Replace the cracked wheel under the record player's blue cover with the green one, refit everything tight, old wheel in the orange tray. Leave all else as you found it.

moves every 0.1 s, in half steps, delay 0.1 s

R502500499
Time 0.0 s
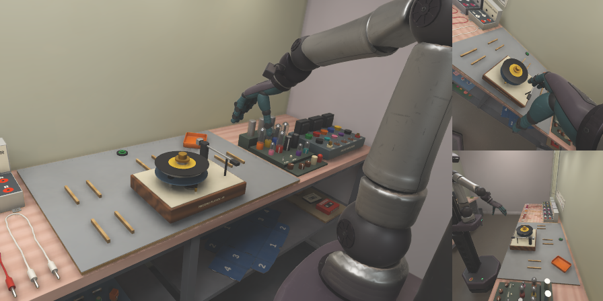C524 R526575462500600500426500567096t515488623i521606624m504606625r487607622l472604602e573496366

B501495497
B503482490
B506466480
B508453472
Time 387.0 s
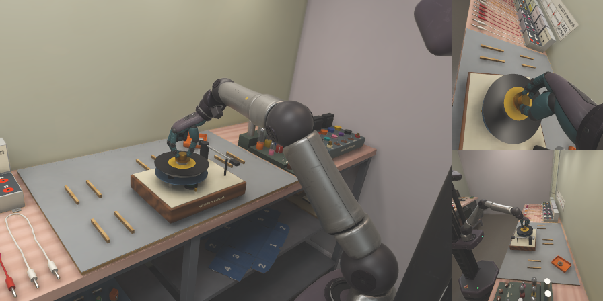C524 R479615495500600500401500489020t515529624i524564625m506563625r490540562l479539556e542557421

R502498499500556500500r500500497l500500498
R500498500500564500500
R501500502501566502500t506526490r500501497l500501498
R501498502501562502500
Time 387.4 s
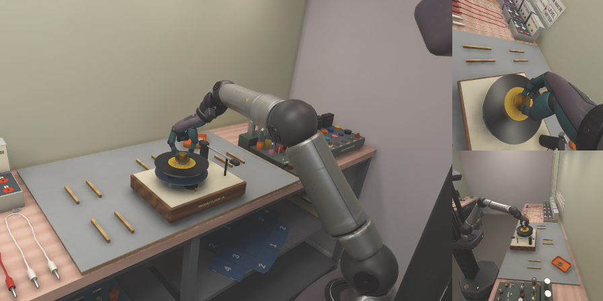C524 R479615494500600500401500516019t512529624i524563625m506564625r490540559l479540553e541554413

R501498502501544502500
Rt509526491m500488495r499501499l500501499
R501498502500510500500
hold
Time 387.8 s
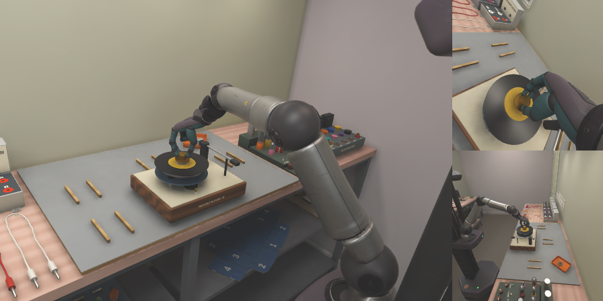C524 R479615494500600500409500542019t511528624i524562625m506564625r490541557l478541552e540553406

Rt511527491r500502499
R503498500
R503498500501504502500
R503498500500522500500e499498483
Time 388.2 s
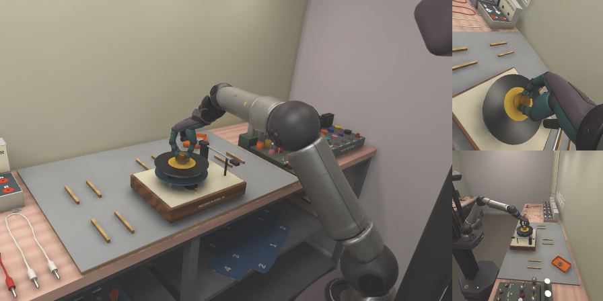C524 R479615494500600500410500543019t512528624i524562625m507563625r490543556l478542551e540553405

R503498500500538500500t511527490
R503498500500536500500
hold
hold
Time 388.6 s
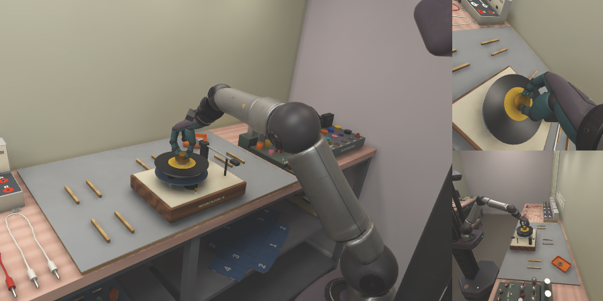C524 R479615494500600500418500557020t514528624i524562625m507564625r490543556l478542551e539553402

hold
hold
R503498500500504500500t505514496i499495498m499494497
R503498500500508500500t499500500i500499500m500499500
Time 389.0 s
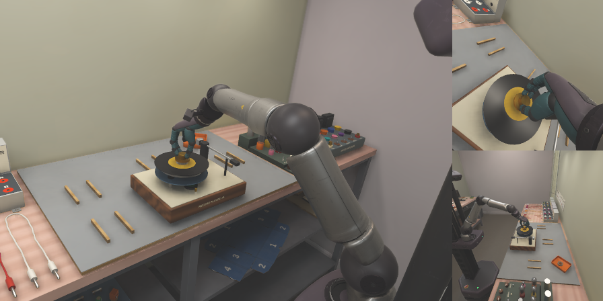C524 R479615494500600500419500559020t514528624i524562625m507564625r490543556l478542551e539553401

Rt500498500i500502500m500502500
Rt501496500i500504500m500504500
Rt502491500i500511500m500510500r500499502l500499502
Rt501491500i500511500m500509500r500497503l500499504
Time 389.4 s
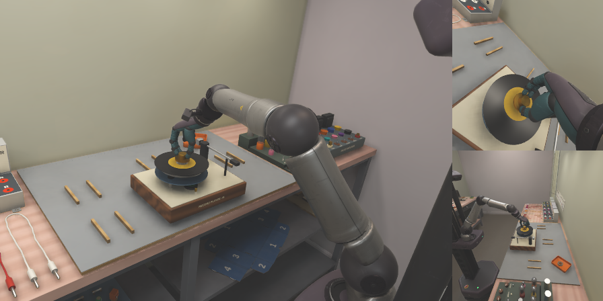C524 R479615495500600500421500562027t514524624i524566625m507567625r490543556l478541551e539553400

Rt501495500i499507500r500499505l500499503
R502494499t500499500r500499503l501499505
R502474499l501499504
R506450498r500499505l501499504
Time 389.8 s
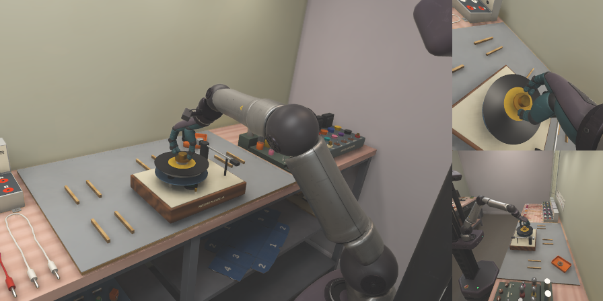C524 R479615494500600500421500562042t515518624i524575625m507575625r490541561l478540557e538553400

R519428489500506500500l500500502
R536420478500512500500r500500504l500500501
R554414465500518500500
R569412458500522500500
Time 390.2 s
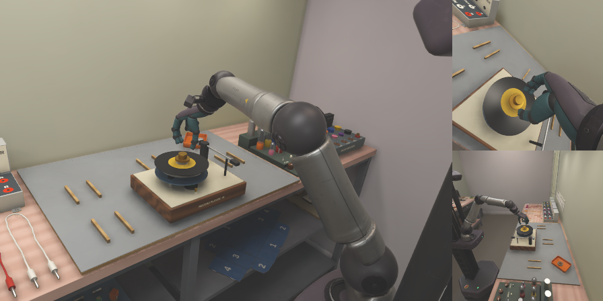C524 R482604492500600500424500565042t515518624i523575625m507575625r490540566l478539559e541551397

R571420457500522500500e531478435
R563434463500520500500e511494439
R540458477500514500500e497504459
R521478488e495504481
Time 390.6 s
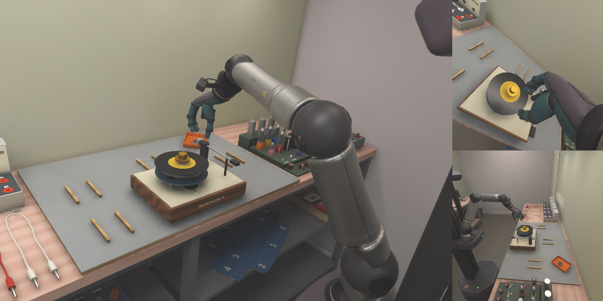C524 R493591486500600501433499574042t515518624i523575625m507575625r490540566l478539559e547547387

hold
hold
hold
hold
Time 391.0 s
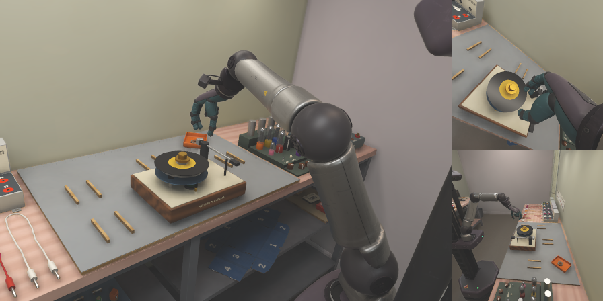C524 R494589485500600500434500575042t515518624i523575625m507575625r490540566l478539559e547547384

hold
hold
hold
hold
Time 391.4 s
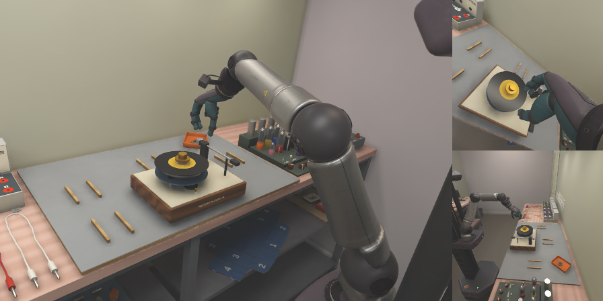C524 R494589485500600500434500575042t515518624i523575625m507575625r490540566l478539559e547547384

hold
hold
hold
hold
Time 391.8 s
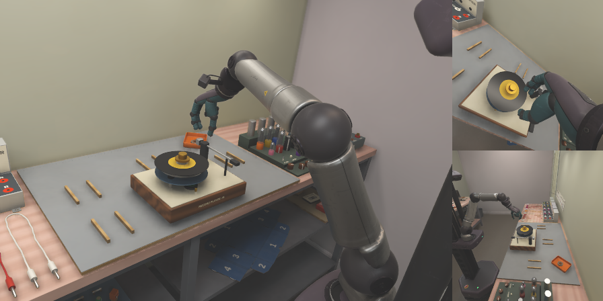C524 R494589485500600500434500575042t515518624i523575625m507575625r490540566l478539559e547547384

done
